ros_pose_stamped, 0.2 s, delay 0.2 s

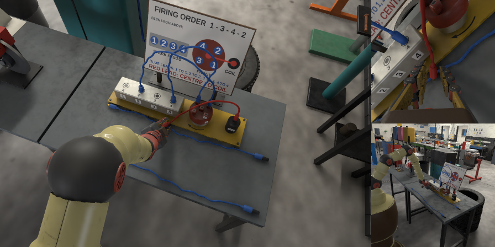R 763 129 51, 72 4 -69, -42 -77 -48, 28. Base. Camera 323 -82 993, 46 13 -88, 39 -92 7
pose: {position: {x: 0.7634, y: 0.1288, z: 0.0509}, orientation: {x: -0.868, y: 0.303, z: -0.365, w: 0.148}}
gripper: {position: 0.0284}
base: {forward: 0.0000, left: 0.0000, turn_left: 0.000}

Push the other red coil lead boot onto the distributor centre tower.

pose: {position: {x: 0.7746, y: 0.1292, z: 0.0412}, orientation: {x: -0.867, y: 0.302, z: -0.366, w: 0.149}}
base: {forward: 0.0002, left: 0.0000, turn_left: 0.000}
